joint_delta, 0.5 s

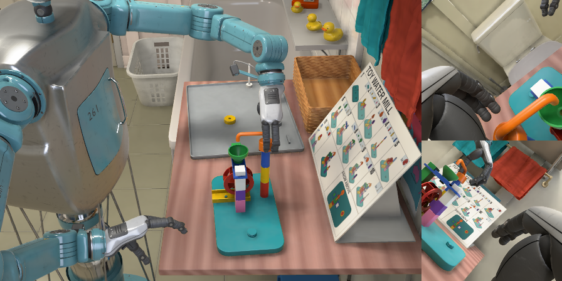R joints 46 74 -118 131 -79 -59 125, 309 -206 98, 60 30 -74, 66 34 67, 96, tips 15 -12 123, 21 106 124, 4 106 125. L joints 79 28 -75 83 91 -64 -27, 517 58 209, -1 2 -100, -24 97 2, 39, tips 15 -19 124, 22 -73 125, 4 -73 125. Torso joints 397. Base. Camera 579 -925 930, -16 79 -59, 98 18 -4

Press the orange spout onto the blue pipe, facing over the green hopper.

R500500500500500500500500t500500500i500500500m500500500 L501504510507505500502499t501499501i500500500m500500500 B500500500
